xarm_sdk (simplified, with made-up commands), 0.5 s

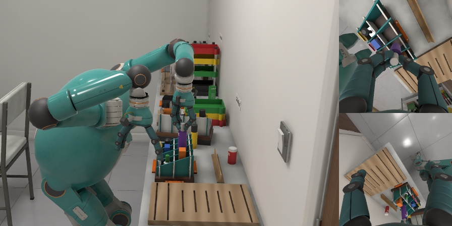R 226 -486 215, 0 0 -100, -87 49 0, 126, tips 0 -75 145, 12 74 146, -12 74 146. L 370 -162 176, 1 7 -100, 77 -63 -4, 8, tips 0 13 145, 12 -12 146, -12 -11 146. Base. Camera 318 -1676 754, 0 94 -33, 100 1 2
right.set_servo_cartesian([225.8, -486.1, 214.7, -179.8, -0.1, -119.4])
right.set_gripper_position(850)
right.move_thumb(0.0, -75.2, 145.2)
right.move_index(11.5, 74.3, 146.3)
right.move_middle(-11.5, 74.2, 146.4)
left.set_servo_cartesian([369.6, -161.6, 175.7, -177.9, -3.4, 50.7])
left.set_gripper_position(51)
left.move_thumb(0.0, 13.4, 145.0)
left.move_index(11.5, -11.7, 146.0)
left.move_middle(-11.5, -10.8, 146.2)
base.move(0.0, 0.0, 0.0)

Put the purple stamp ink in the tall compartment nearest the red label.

right.set_servo_cartesian([225.7, -486.3, 214.7, -179.8, -0.1, -119.4])
right.move_thumb(0.0, -75.5, 145.1)
right.move_index(11.5, 74.2, 146.4)
right.move_middle(-11.5, 74.2, 146.2)
left.set_servo_cartesian([369.8, -161.6, 114.9, -177.7, -3.4, 50.6])
left.set_gripper_position(0)
left.move_thumb(0.0, 5.4, 141.9)
left.move_index(11.5, -5.0, 143.3)
left.move_middle(-11.5, -4.1, 143.5)
